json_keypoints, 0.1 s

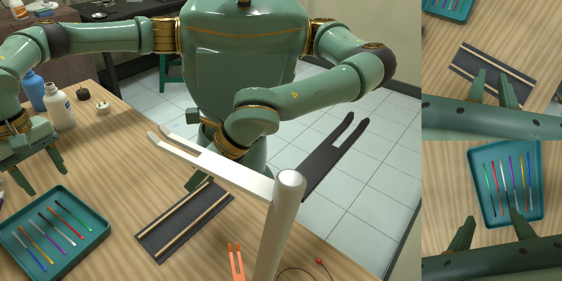R 628 -417 110, 7 12 -99, 85 -53 0, 60. L 614 -108 101, 1 -53 -85, -89 38 -25, 22. Camera 984 -57 534, -76 -3 -65, -4 100 0
{"right": {"points": [619.1, -431.2, 229.2, 593.9, -395.4, 110.6, 661.2, -437.8, 110.2]}, "left": {"points": [612.6, -44.9, 202.7, 595.3, -100.3, 95.6, 633.0, -116.5, 106.3]}}

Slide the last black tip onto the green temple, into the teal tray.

{"done": true}
